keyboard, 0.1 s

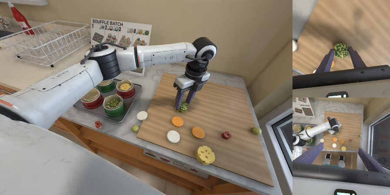R 164 -71 151, 14 94 31, 91 0 -42, 128. L 174 418 338, 0 100 0, 90 0 44, 53. Head 25 48. Camera 464, 0 74 67, 100 0 0

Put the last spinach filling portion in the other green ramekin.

L> r7 x2
